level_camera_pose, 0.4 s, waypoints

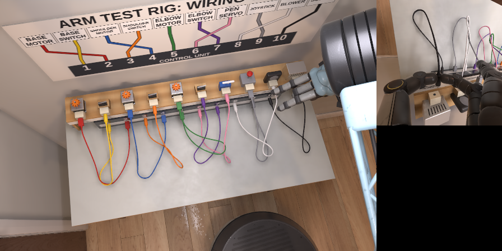R 400 1003 411, -35 93 -10, -91 -37 -18, 4, tips 0 -16 157, 30 94 176, 0 12 159, -30 101 174. Base. Camera 1157, 0 96 30, 100 0 0
R600751353465593490409463482004t500500500i500500500m500500500r500500500 B500500500

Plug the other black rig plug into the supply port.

R599754357464593491409463483000t500512493m500479485r500506496
